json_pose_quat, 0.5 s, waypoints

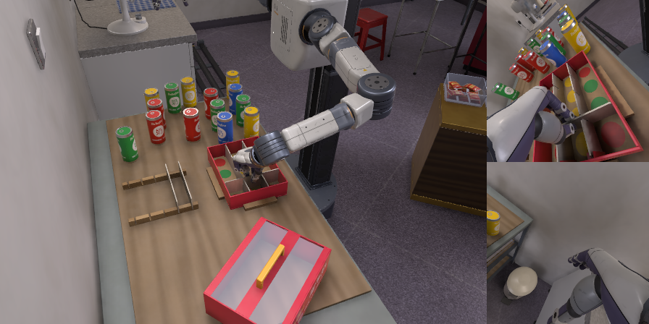R 480 -288 1133, 0 0 -100, 100 0 0, 96, tips 15 -12 123, 21 106 124, 4 106 125, -13 107 122, -28 104 102. L 435 498 877, 3 -3 -100, -15 99 -3, 0, tips 14 -38 125, 24 -49 125, 6 -51 125, -10 -43 55, -22 -42 51. Camera 736 1254 1649, -26 -71 -66, -94 34 0
{"right": {"position": [0.480, -0.288, 1.133], "rotation": [0.000, -0.707, -0.707, 0.000], "gripper": 0.096, "thumb": [0.015, -0.012, 0.123], "index": [0.021, 0.106, 0.124], "middle": [0.004, 0.106, 0.125], "ring": [-0.013, 0.107, 0.122], "little": [-0.028, 0.104, 0.102]}, "left": {"position": [0.435, 0.498, 0.877], "rotation": [0.012, -0.077, 0.997, -0.015], "gripper": 0.000, "thumb": [0.014, -0.038, 0.125], "index": [0.024, -0.049, 0.125], "middle": [0.006, -0.051, 0.125], "ring": [-0.010, -0.043, 0.055], "little": [-0.022, -0.042, 0.051]}}

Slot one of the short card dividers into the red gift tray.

{"left": {"position": [0.436, 0.498, 0.875], "rotation": [0.013, -0.077, 0.997, -0.014], "thumb": [0.014, -0.036, 0.125], "index": [0.024, -0.051, 0.126], "middle": [0.006, -0.054, 0.125], "little": [-0.021, -0.041, 0.052]}}
